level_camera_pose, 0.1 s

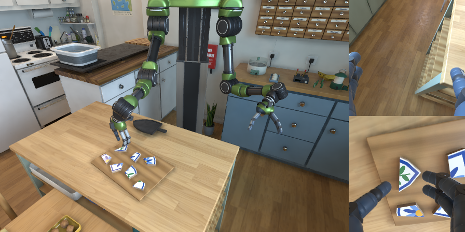R -281 660 808, 0 100 -1, 74 0 -67, 45, tips 0 -32 145, 12 31 147, -12 31 147. L 474 604 833, -15 66 -74, -97 5 23, 126, tips 0 75 145, 12 -74 147, -12 -74 147. Base. Camera 1591, 0 53 85, 100 0 0
R430665452500600499574500433045t500500500i500500500m500500500 L618651458485566426403505523126t500500500i500500500m500500500 B500500500

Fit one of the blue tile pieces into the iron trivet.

R430669452500600499574500433046i500501500m500501500 L618651458485565426403505523126
